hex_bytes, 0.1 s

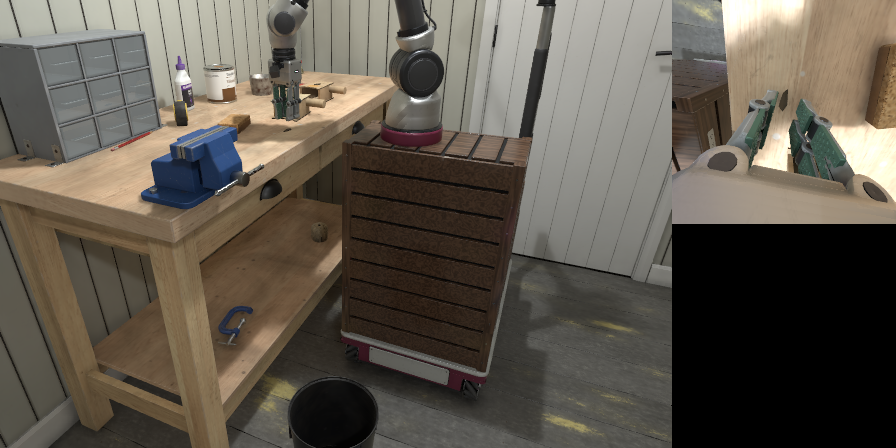R -142 344 1350, 0 100 0, -84 1 55, 27. Camera 1277, 0 47 89, 100 0 0

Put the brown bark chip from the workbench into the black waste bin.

806801855800800800CE6
